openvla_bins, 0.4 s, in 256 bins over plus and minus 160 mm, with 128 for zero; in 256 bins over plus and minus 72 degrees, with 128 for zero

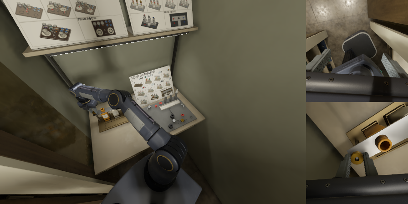R -451 75 779, 0 67 74, 100 3 -3, 26. L -411 418 148, 0 66 75, -19 -74 65, 110. Base. Head -45 48. Camera 779, 0 -66 -75

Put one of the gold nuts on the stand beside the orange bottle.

128 129 129 128 139 140 87 128 128 128 128 128 128 255 128 128 128 128 128
